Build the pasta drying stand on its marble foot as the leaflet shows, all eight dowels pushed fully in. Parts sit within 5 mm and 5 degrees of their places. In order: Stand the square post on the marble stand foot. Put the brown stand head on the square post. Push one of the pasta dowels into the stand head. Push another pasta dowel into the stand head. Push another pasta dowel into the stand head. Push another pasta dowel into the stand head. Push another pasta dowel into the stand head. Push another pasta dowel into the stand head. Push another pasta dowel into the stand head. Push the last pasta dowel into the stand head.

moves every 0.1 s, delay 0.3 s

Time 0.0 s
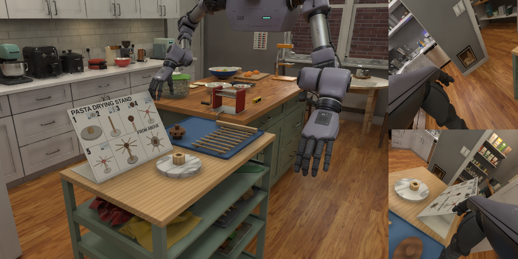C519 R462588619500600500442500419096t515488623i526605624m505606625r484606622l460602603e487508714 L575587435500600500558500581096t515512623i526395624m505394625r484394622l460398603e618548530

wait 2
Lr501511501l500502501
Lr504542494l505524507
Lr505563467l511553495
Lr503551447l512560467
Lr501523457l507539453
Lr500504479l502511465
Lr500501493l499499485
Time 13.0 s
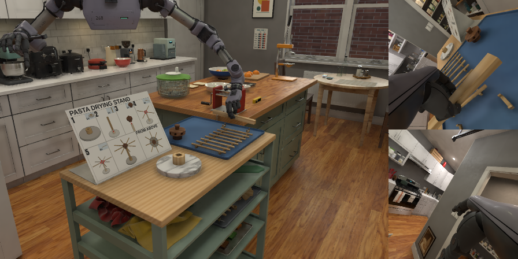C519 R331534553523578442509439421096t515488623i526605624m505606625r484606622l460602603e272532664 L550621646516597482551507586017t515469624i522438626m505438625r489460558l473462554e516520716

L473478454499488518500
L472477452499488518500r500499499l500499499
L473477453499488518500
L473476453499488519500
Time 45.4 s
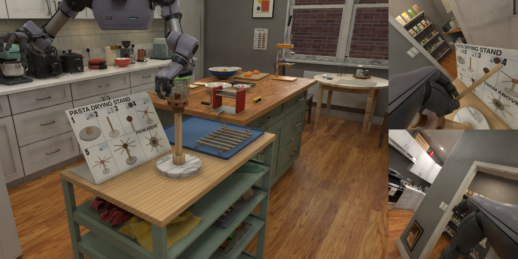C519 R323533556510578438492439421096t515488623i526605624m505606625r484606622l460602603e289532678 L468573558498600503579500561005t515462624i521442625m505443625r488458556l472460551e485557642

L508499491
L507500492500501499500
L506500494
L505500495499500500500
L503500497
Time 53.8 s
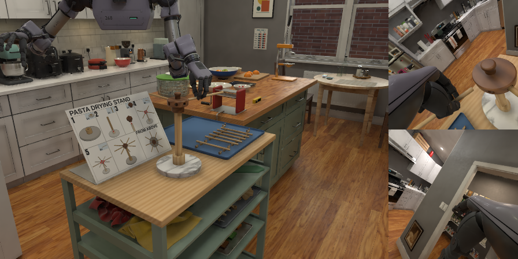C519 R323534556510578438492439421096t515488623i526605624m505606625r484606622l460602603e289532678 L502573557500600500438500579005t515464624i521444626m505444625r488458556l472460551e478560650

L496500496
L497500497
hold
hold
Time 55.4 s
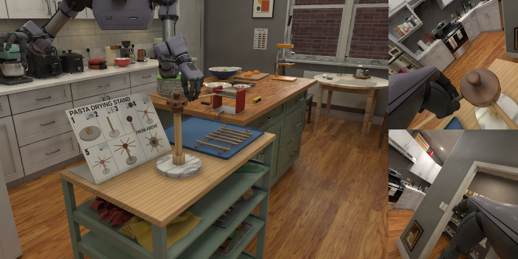C519 R323533556510578438492439421096t515488623i526605624m505606625r484606622l460602603e289532678 L493573550499600499437500578005t515464624i521444626m505444625r488458556l472460551e466559642

L502500502
L501500501
hold
hold
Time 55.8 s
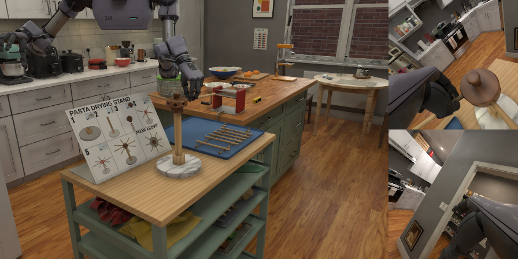C519 R323533556510578438492439421096t515488623i526605624m505606625r484606622l460602603e289532678 L494573550499600499437500578005t515464624i521444626m505444625r488458556l472460551e466559643

Lt502488496i499507498m500505498r500499500
L499500499t500496499i500502499m500502499r500499500
Lt500501500i500499500m500499500r500501500
L499500499r500501500
Lt500501500i500499500m500499500
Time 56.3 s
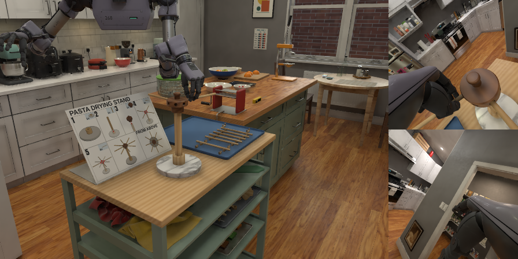C519 R323533556510578438492439421096t515488623i526605624m505606625r484606622l460602603e289532678 L494573551499600499437500578005t515464624i521444626m505444625r488458556l472460551e467559643

L500497500m500499500
L500486500t500503500i500497500m500497500
L499477502500502500500t500505500i501493500m500494500r500501503l500501502
L498475512498509500500t500504500r500501505l500501504
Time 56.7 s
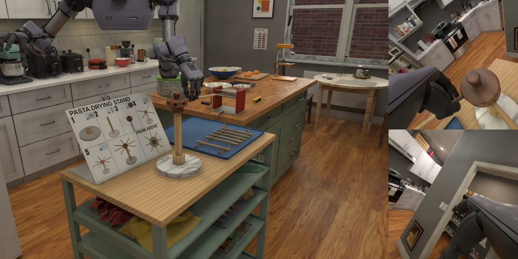C519 R323533556510578438492439421096t515488623i526605624m505606625r484606622l460602603e289532678 L494573550499600499437500578009t515466624i521442626m505442625r488458556l472460551e466559643

L497480526497518500500r500502506l500501505
L496498542498526499500r500501506l500501505
L495517550499532497500m500499500r500500505l500501504
L498532549502533497500r500500503
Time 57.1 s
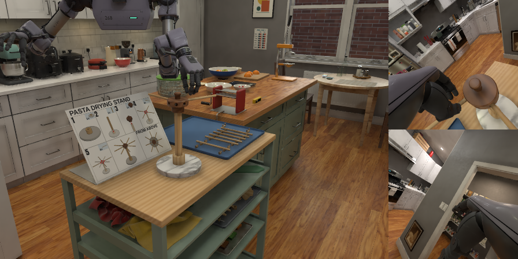C519 R323533556510578438492439421096t515488623i526605624m505606625r484606622l460602603e289532678 L493565552499600497441501581018t515470624i522437626m505437625r488459559l473461553e467559642

L503541544504532497500r500500502
L509547538505529498500l500500501
L513551534506527500500
L519552531506526501500
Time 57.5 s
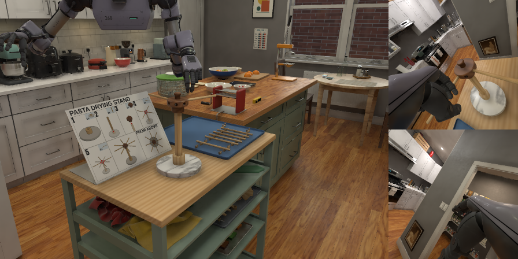C519 R323533556510578439492439421096t515488623i526605624m505606625r484606622l460602603e289532678 L492570572502600497481504598020t515470624i522435626m505436625r489460565l473462559e485560669

L524550529505524502500
L528549530504521503500
L531547531502519504500
L533545533500516505500
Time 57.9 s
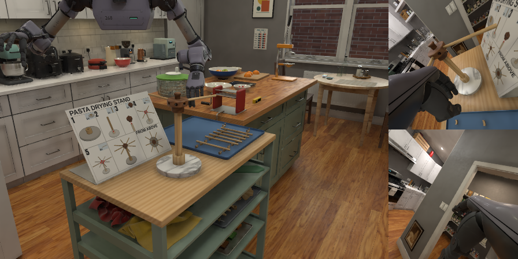C519 R323533556510578438492439421096t515488623i526605624m505606625r484606622l460602603e289532678 L497591586505600504522495597020t515471624i522435626m505436625r489460566l473462559e511544689

L534542533498513504500
L532543534496510502500
L528543531495508501500
L520540522497505500500
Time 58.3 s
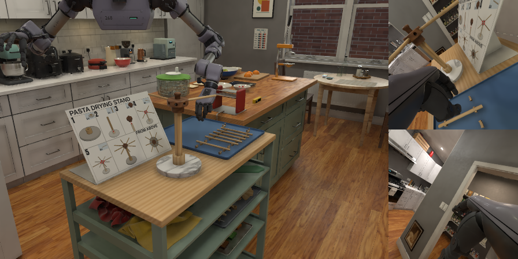C519 R323533556510578438492439421096t515488623i526605624m505606625r484606622l460602603e289532678 L510611600501600506550494587020t515471624i522435626m505436625r489460566l473462559e526530692

L512537510498502499500
L504530503
L500522501
L500513500
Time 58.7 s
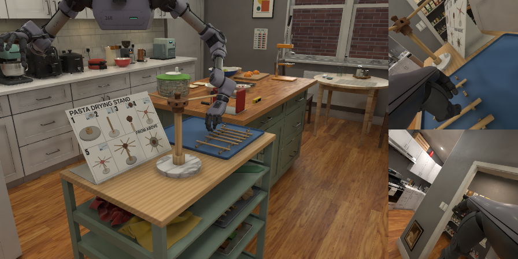C519 R323534556510578438492439421096t515488623i526605624m505606625r484606622l460602603e289532678 L521629612500600501560500580020t515471624i522435626m505436625r489460566l473462559e527529691

L500507500
hold
hold
hold
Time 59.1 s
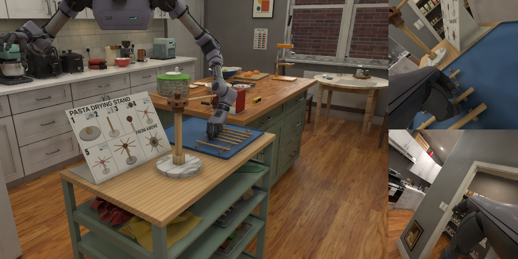C519 R323533556510578438492439421096t515488623i526605624m505606625r484606622l460602603e289532678 L522639613500600500560500580020t515471624i522435626m505436625r489460566l473462559e521537688

Lt500499500i500503499m500501500
Lt500496500i499506499m500505500
hold
Lt500496500i500504500m500505500
Lt500496500i500503500m500505500
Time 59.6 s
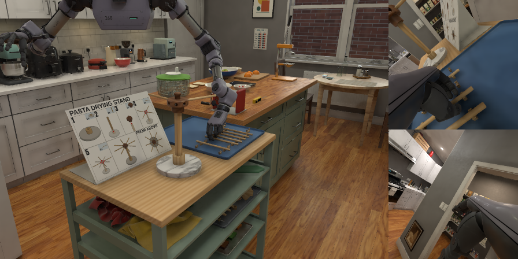C519 R323533556510578438492439421096t515488623i526605624m505606625r484606622l460602603e289532678 L522640613500600500560500580019t515470624i522437625m505436625r489460566l473462559e520537688

Li500504500m500505500
Lt500496500i500504500m500505500
Lt501497499i500501500m500502499
Lt501491497i500503498m500504497r500500498l500500498
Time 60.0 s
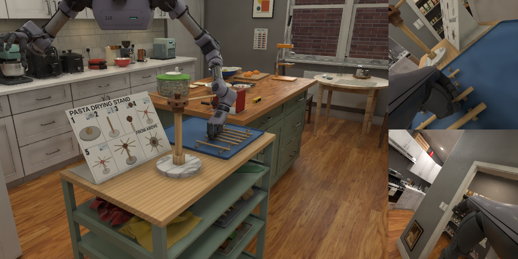C519 R323533556510578438492439421096t515488623i526605624m505606625r484606622l460602603e289532678 L522640613500600500560500580008t515465624i521442625m505442626r489460566l473462559e520537688

Lt502485494i500506497m500507496r500500497
L500499501t502484494i499507497m500508496l500500497
L500488500i499508497m500509496r500500497
L501477499r500500497l500500498
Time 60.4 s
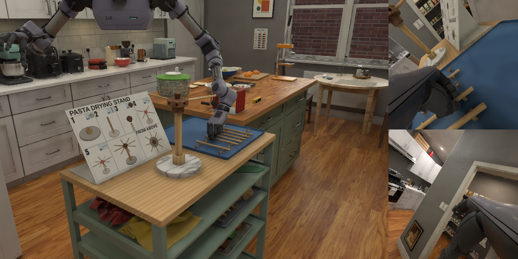C519 R323533556510578438492439421096t515488623i526605624m505606625r484606622l460602603e289532678 L522640613500600500560500580006t515464624i521443625m505443625r489460565l473462559e520537688

L501469495501500501500l500500498
L500465487502501503500r500500497l500500498
L505469470503501504500
L511474454504500505500t501486495r500499497l500499498
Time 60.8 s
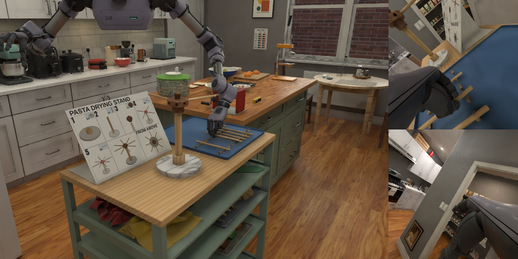C519 R323533556510578438492439421096t515488623i526605624m505606625r484606622l460602603e289532678 L523633613500600500560500580004t515463623i521443625m505444625r489460561l473462556e524533690

L514477445503500506500
L515478443503499506500
L513480445502498505500r500499498l500499498
L511479445501499504500
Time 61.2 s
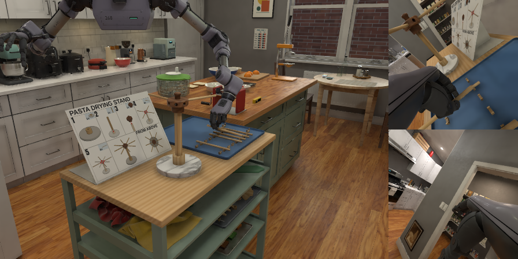C519 R323533556510578438492439421096t515488623i526605624m505606625r484606622l460602603e289532678 L525620598494600505561500579004t515463624i521443625m505444625r488459558l473462553e531528683

L505475445501501504500
L497472447500502503500
L489468451499504500500
L483466454498506498500
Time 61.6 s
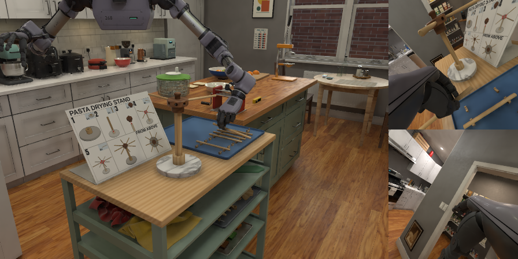C519 R323533556510578438492439421096t515488623i526605624m505606625r484606622l460602603e290532678 L531611574486599507560503580004t515463624i521443625m505444625r488458556l472461551e527535662

L478465456497507497500
L475463457497507497500
L473463458497507496500
L473464459497507496500
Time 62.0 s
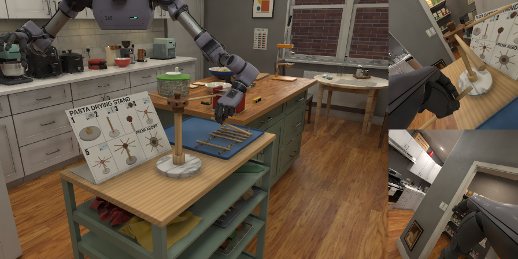C519 R323533556510578438492439421096t515488623i526605624m505606625r484606622l460602603e290532678 L525597553486599507565504576004t515463624i521443625m505444625r488458556l472461551e521537642

L471464461497506496500
L470465461497506496500
L468471465497506495500
L469480471498505495500
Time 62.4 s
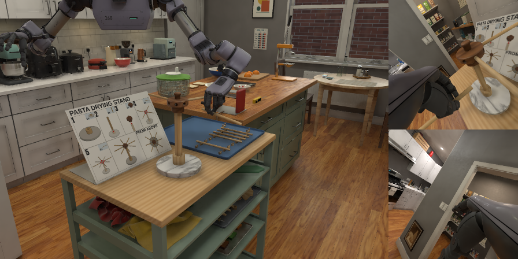C519 R323533556510578438492439421096t515488623i526605624m505606625r484606622l460602603e290532678 L514581535492600503573504568004t515463624i521443625m505444625r488458556l472461551e512537625

L477495484499503496500
L487508496
L494511503500501499500
L497506501
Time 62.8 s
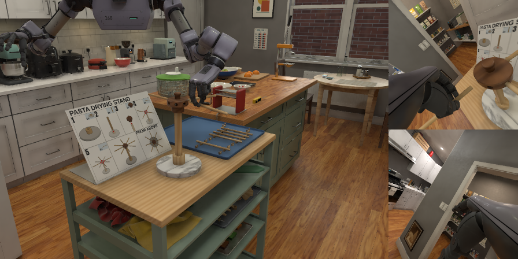C519 R323533556510578438492439421096t515488623i526605624m505606625r484606622l460602603e290532678 L501570521499600500578501562004t515463624i521443625m505444625r488458556l472461551e499533610

hold
hold
hold
L497499504498502499500
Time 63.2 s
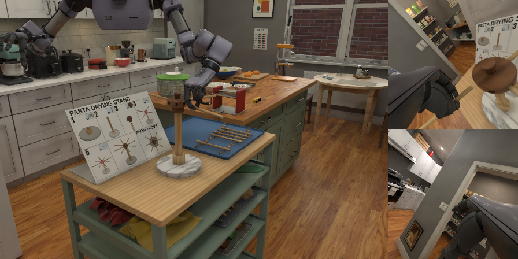C519 R323533556510578438492439421096t515488623i526605624m505606625r484606622l460602603e289532678 L499573521500600500579500561004t515463624i521443625m505444625r488458556l472461551e496535609

L495498507497503498500
L494499508
L495500506500501499500
L496500505
L496500505
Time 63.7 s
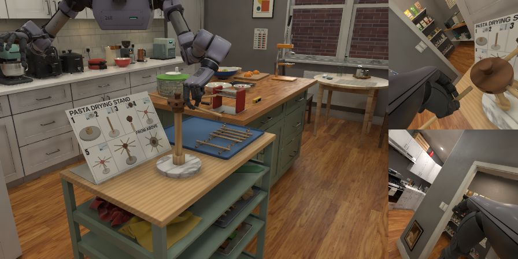C519 R323533556510578438492439421096t515488623i526605624m505606625r484606622l460602603e289532678 L498573522502600498580500559004t515463624i521443625m505444625r488458556l472461551e496537611

hold
L499500501
hold
hold
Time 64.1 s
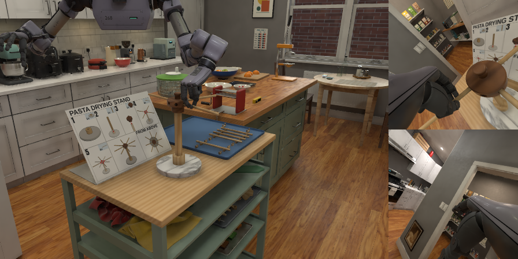C519 R323533556510578438492439421096t515488623i526605624m505606625r484606622l460602603e289532678 L496573525503600498581499559004t515463624i521443625m505444625r488458556l472461551e495539614

hold
L497500504
L494500507
L493500509
L493499508
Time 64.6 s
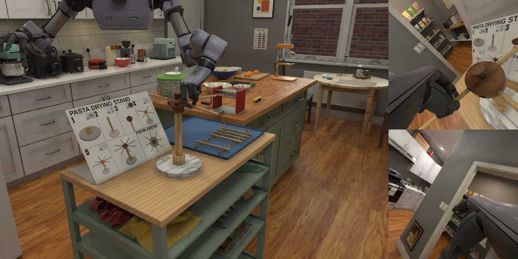C519 R323533556510578438492439421096t515488623i526605624m505606625r484606622l460602603e289532678 L496573525503600498581499559004t515463624i521443625m505444625r488458556l472461551e495539614

L494500507500501501500
L495500505
hold
hold
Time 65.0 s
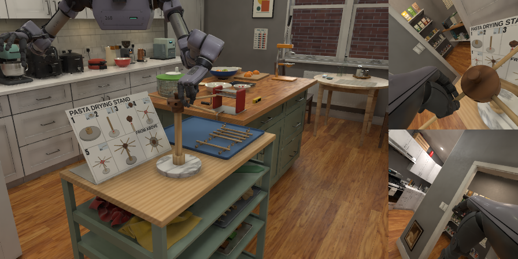C519 R323533556510578438492439421096t515488623i526605624m505606625r484606622l460602603e289532678 L493573528503600498581499559004t515463624i521443625m505444625r488458556l472461551e495542617

L501500498
L502500497
L502500498
hold
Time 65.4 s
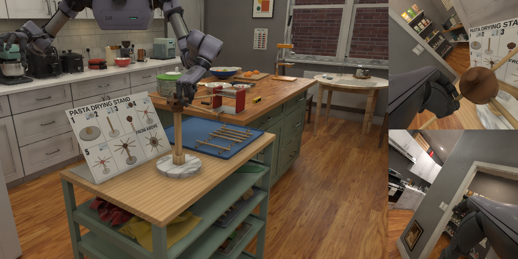C519 R323533556510578438492439421096t515488623i526605624m505606625r484606622l460602603e289532678 L492573530502600498581500558004t515463624i521443625m505444625r488458556l472461551e495543619

hold
hold
Lt500493498i500504499m500504498r500499500
L499500501t501500500i500501500m500501500r500501500
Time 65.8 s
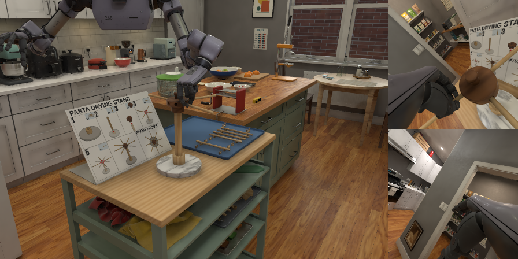C519 R323533556510578438492439421096t515488623i526605624m505606625r484606622l460602603e289532678 L492573529502600498581500558005t515463624i521443625m505444625r488458556l472461551e495542618

Lt500501500i500499500m500499500r500501500
L499500501r500501500
Lt500500499i500499500m500499500r500499500
L500497501t500501500i500498500m500498500
L500487500t500505500i500495500m500495500r500500501
L502478501m500494500r500501505l500501504
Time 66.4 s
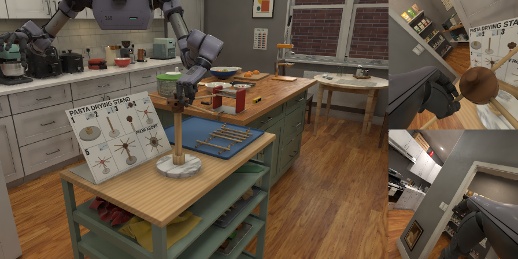C519 R323533556510578438492439421096t515488623i526605624m505606625r484606622l460602603e289532678 L492573529502600498581500558008t515465624i521441625m505443625r488459556l472461551e495542618

L512475505501499501500m500495500r500502506
L525481511503499503500r500502506l500501505
L536502518504498504500t500501501r500501505l500501505
L542522523505497504500i500499500r500500504
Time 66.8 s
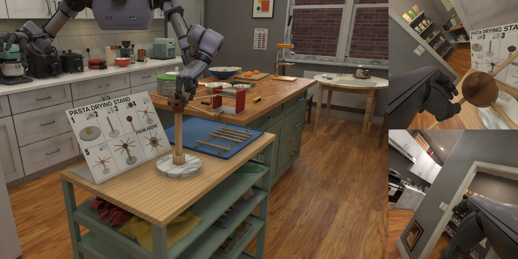C519 R323533556510578438492439421096t515488623i526605624m505606625r484606622l460602603e289532678 L493566530502600498581500558017t515469624i522437625m505437625r488459559l473461553e496541618

L539537526505496504500
L535542525504495504500
L530545526503494503500
L528545527503494502500
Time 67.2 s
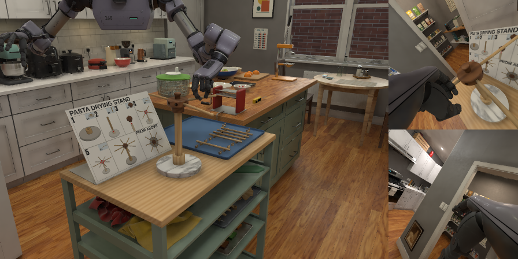C519 R323533556510578438492439421096t515488623i526605624m505606625r484606622l460602603e289532678 L508570538496600504579500561020t515470625i522436625m505436625r489460565l473463559e510538624

L527547530502493502500
L525546530501492501500
L521546533501492500500
L516545535500493499500
